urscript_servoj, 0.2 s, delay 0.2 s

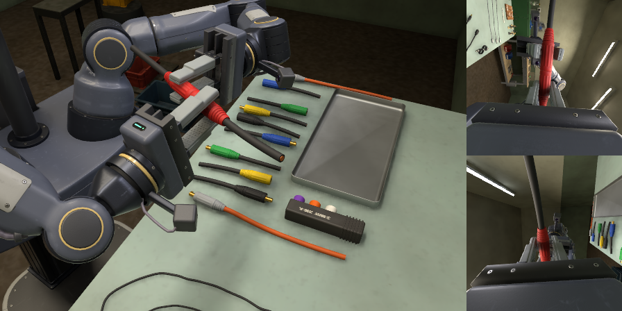R joints 5 34 11 98 84 74 -44, 498 11 328, 7 98 19, 5 18 -98, 31. L joints 53 70 95 104 -2 44 19, 434 26 329, -7 -99 7, 2 7 100, 20. Torso joints 478. Camera 776 -342 640, -42 62 -66, 82 57 1
servoj([0.0863, 0.5919, 0.1848, 1.7047, 1.4574, 1.2964, -0.7645]) # right
rq_move(184) # right
servoj([0.9176, 1.2220, 1.6525, 1.8066, -0.0345, 0.7760, 0.3247]) # left
rq_move(208) # left
set_torso([0.478])

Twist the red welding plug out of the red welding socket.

servoj([0.0871, 0.6015, 0.1866, 1.6966, 1.4528, 1.3054, -0.7690]) # right
rq_move(255) # right
servoj([0.9176, 1.2229, 1.6533, 1.8069, -0.0346, 0.7757, 0.3231]) # left
rq_move(254) # left
